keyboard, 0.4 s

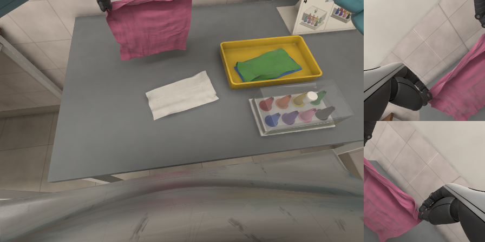R 18 276 489, -6 98 20, -29 -20 93, 0, tips 16 53 122, 21 66 124, 4 61 124. L -183 276 437, -5 98 20, 23 20 -95, 0, tips 18 -48 121, 16 -60 126, 4 -43 122. Base. Head -9 66. Camera 547, 0 91 41, 100 0 0

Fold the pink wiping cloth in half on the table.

R> d34 r8 s21 i1 e1 j1 L> d34 r7 s22 i1 q1
